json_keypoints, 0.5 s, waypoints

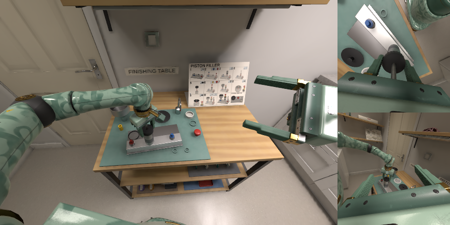R 377 -134 445, 30 95 -7, 89 -25 39, 110. L 449 185 154, 0 0 -100, -85 52 0, 56. Base. Camera 128 16 626, 69 14 -71, 20 -98 0
{"right": {"points": [340.8, -248.0, 453.9, 318.9, -117.6, 420.0, 434.4, -150.0, 470.2]}, "left": {"points": [448.5, 184.3, 274.0, 416.4, 204.4, 153.9, 481.5, 164.7, 154.1]}, "base": [0.0, 0.0, 0.000]}

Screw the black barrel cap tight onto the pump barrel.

{"right": {"points": [341.2, -248.2, 453.7, 319.3, -117.8, 419.8, 434.8, -150.2, 470.0]}, "left": {"points": [448.9, 184.8, 273.6, 446.0, 217.5, 153.5, 452.8, 151.6, 153.7]}}
